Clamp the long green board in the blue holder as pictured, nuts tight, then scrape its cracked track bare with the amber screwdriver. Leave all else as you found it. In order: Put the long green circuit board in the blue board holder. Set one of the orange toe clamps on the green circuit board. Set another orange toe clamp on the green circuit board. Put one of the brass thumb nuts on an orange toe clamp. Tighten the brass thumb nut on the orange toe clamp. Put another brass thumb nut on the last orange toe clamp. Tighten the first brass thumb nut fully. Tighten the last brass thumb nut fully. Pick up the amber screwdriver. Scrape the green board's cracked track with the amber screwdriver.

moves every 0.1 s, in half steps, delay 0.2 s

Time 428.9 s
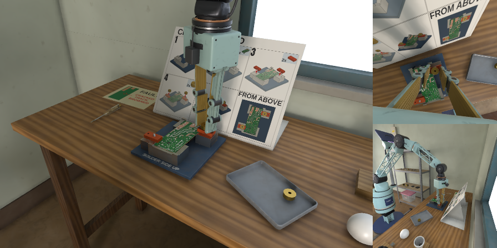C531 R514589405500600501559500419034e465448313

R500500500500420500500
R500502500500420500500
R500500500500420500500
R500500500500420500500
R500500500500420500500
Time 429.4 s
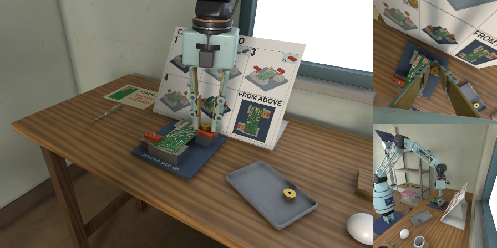C531 R514589405500600501599500483034e465448313

R500500500499420498500
R500500500499420498500
R500500500500420500500
R500500500500420500500
R500500500500420500500
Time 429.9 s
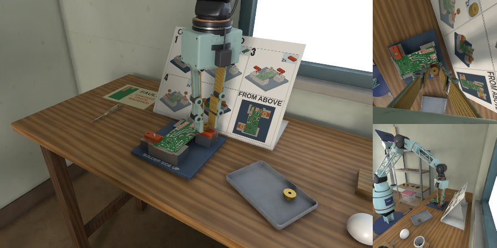C531 R514589405500600500583500556034e465448314

R500500500500420500500
R500500500500420500500
R500500500500420500500
R500500500500420500500
R500500500500420500500
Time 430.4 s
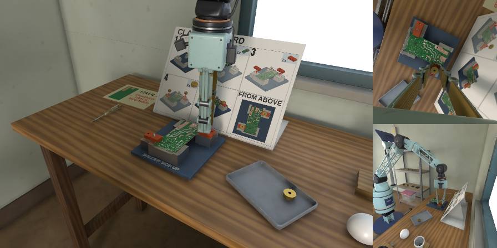C531 R514590405500600500520500598034e465448314

R500500500500420500479
R500500500500418500500
R500502500500420500500
R500500500502442499500
R500498500502474499500
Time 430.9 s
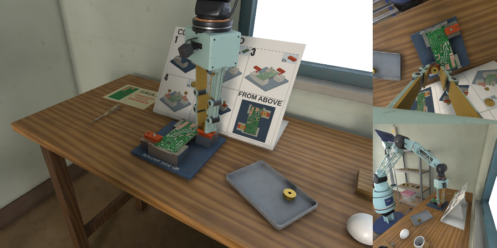C531 R514590405500600500446500584034e465448314

R499498498500494500500
R500500500
hold
hold
R500500500500536500500
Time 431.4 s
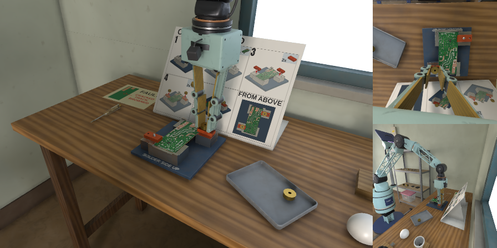C531 R514589405500600500425500567026e465448313

R500500500500570500500
R500500500500582500500
R500500500500580500500
R500500500500580500500
R500500500500576500500
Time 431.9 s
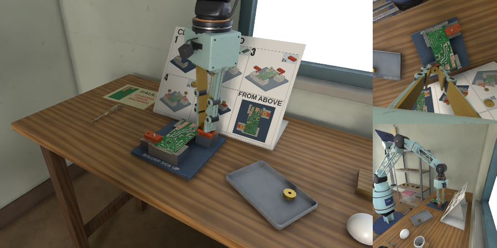C531 R515589405500600500458500591025e465448313

R500500500500472500500
hold
hold
hold
hold
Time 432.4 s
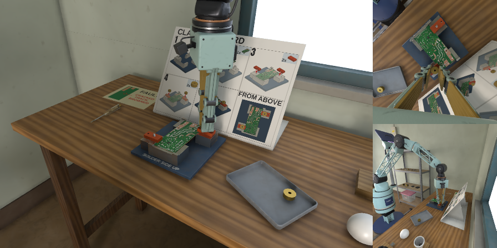C531 R515589404500600500479500598025e465448313

R500500500500534500500
R500500500500570500500
R500500500500584500500
R500500500500496500500
hold
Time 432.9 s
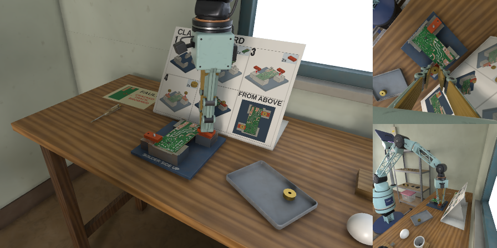C531 R515589404500600500500500600025e465448313

hold
hold
hold
R500500500500534500500
R500500500500568500500
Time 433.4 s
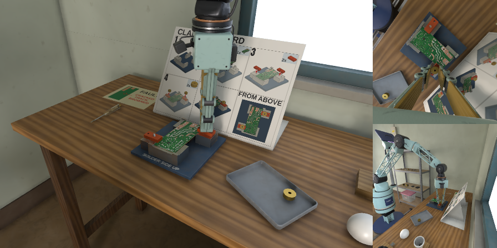C531 R515589404500600500499500600025e465448313

R500500500500582500500
R500500500500584500500
R501500502500584500500
R501500502500584500500
R501500502502582499500
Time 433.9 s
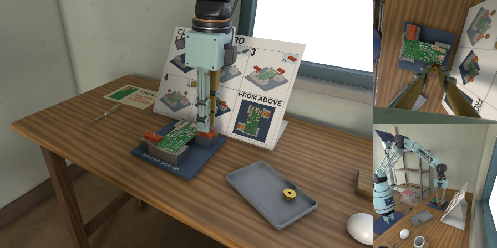C531 R515589404500600500551500586026e465448314

R501500502502582499500
R502500501500562500500
R502500501500530500500
hold
hold
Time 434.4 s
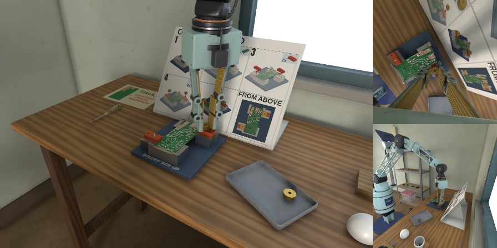C531 R514589404500600500595500531026e465448314

R502500501499506498500
R502500501499516498500
R502500501500524500500
R502500501502530499500
R502500501502540499500
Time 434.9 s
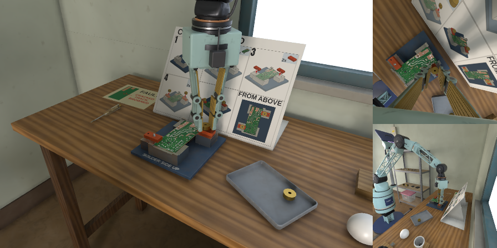C531 R514590404500600500598500522025e465448314

R502500499499548498500
R500500500500488500500
hold
hold
hold
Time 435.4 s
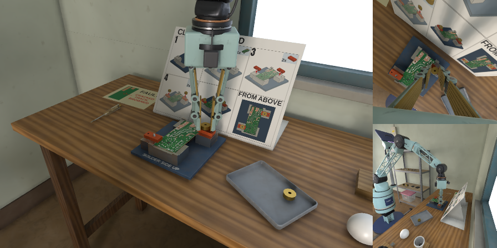C531 R514590404500600500600500503026e465448314

hold
R500500500500500500510
hold
hold
hold
R502494499
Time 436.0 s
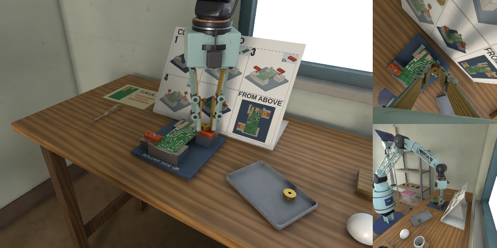C531 R514590404500600500600500509034e465448313

R503478497500498500500
R511460487502494499500
R529452463503490497500
R550458439503486497500
R564470422502484499500
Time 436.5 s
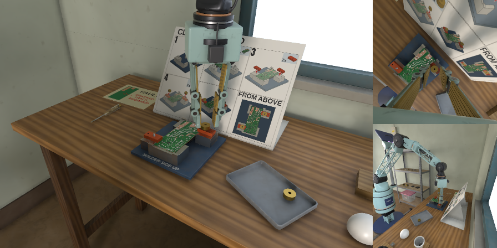C531 R515585403500600501599500511035e465445311

R572486414500484500500
R575496411498484499500
R575502409498484499500
R573510411498484499500
R573518411496484499500
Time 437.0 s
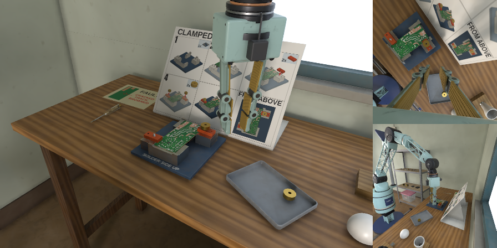C531 R533578383502600503597498526035e471436296

R574526413496484499500
R567538419496484499500
R552550434496486499500
R537556455494488500500
R520550476496492499500
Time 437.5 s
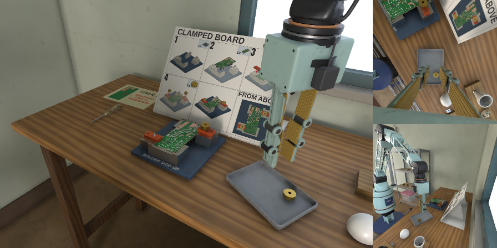C531 R553584360501600503591498540035e484436286

R507536494498496499500
hold
R498506501
hold
hold
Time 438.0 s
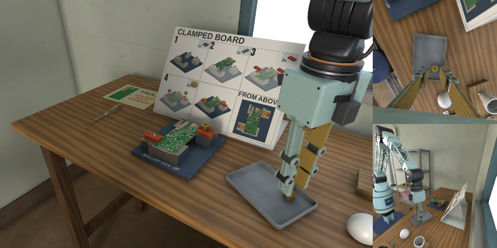C531 R558595353500600500589500547035e490441286

R501500502
hold
hold
R500512500
R500524500
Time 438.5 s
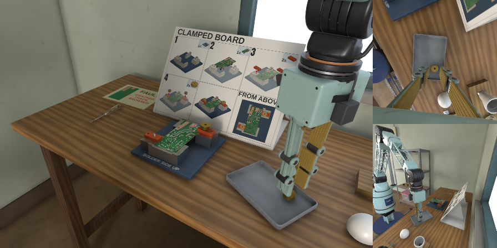C531 R558595353500600500589500546035e490440287

R501530502
R501524502500500500500
R500514500
hold
hold
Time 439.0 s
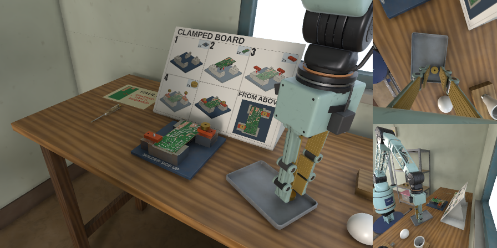C531 R558600353500600500589500546035e491443288

R500500500500500500485
hold
hold
hold
hold
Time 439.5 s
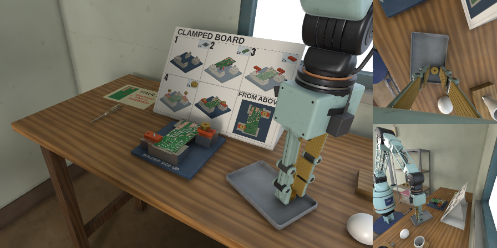C531 R558601353500600500589500546031e492443288

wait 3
R495478504500492500500
R486454508501480498500
R464432520503460495500
R441426535503444495500
R417432546499434498500
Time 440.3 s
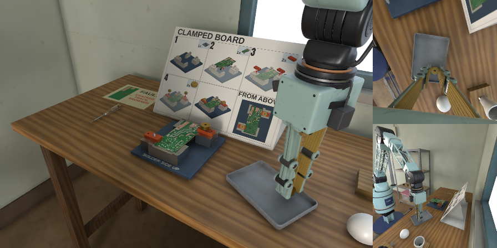C531 R556596354501600501585499553026e489441287

R403444554498428499500
R396460558498424501500
R392468561498424501500
R391478563499424502500
R389486564499424502500
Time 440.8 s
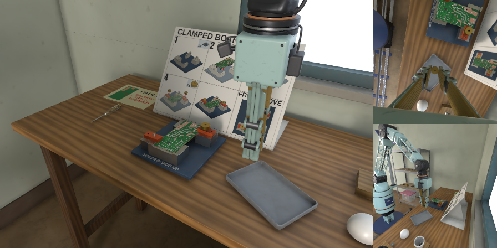C531 R534580366504600503537496593026e470429287

R388490562499424502500
R386496562499424502500
R389506564499424502500
R392516561497424503500
R405528553497432505500
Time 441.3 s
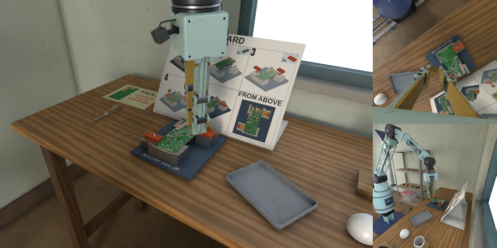C531 R504576383504600503466499594026e454426294

R423538544497442505500
R452542530499462504500
R477538515499480504500
R495522504
R502508499
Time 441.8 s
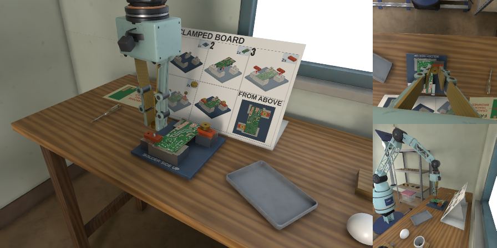C531 R480584395502600499420502560026e444431305

hold
hold
R500500500500500500500
hold
hold
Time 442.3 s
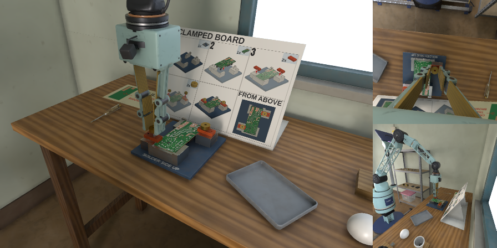C531 R480586396500600500418500557026e445432307

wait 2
R500502500
R500506500
R500508500
R500508500
R500506500
R500504500
R500500500
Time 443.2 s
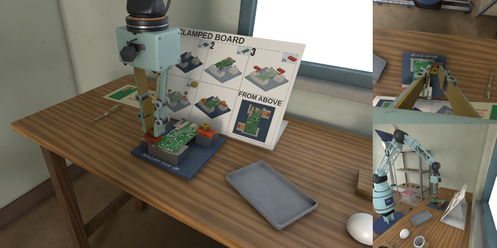C531 R480588396500600500418500557026e445433307

hold
hold
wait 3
R500500500500534500506
R500500500500568500500
R500500500502580499500
